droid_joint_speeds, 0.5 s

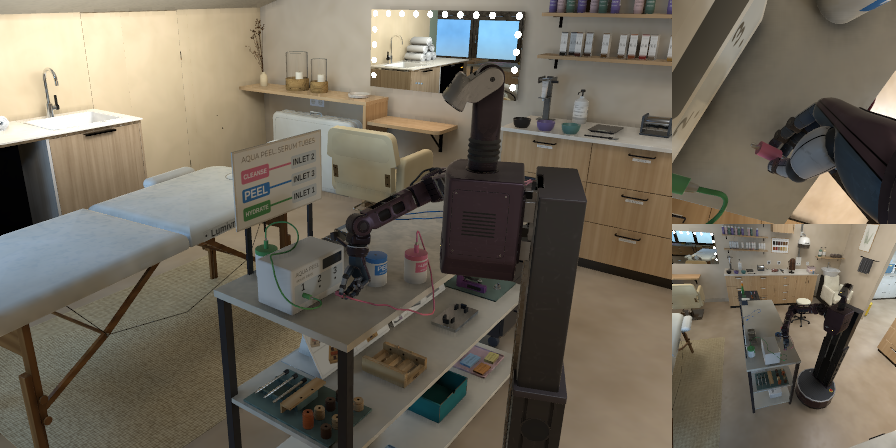R joints 46 66 -74 105 79 -63 157, 413 -229 912, 31 70 -65, -43 -50 -75, 8, tips 11 26 105, 21 46 106, 5 46 106, -8 36 47, -18 35 42. Torso joints 786. Base. Camera 0 1270 1713, 26 -90 -35, -96 -28 0

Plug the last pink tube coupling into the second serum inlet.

[0.05, -0.09, 0.05, -0.28, 0.05, 0.00, -0.21, 1.00, 0.000, 0.000, 0.000, 0.000, 0.000, 0.000, 0.000, 0.000, 0.000, 0.000, 0.000, 0.000, 0.000, 0.000, 0.000, 0.000, 0.000, 0.000, 0.000]
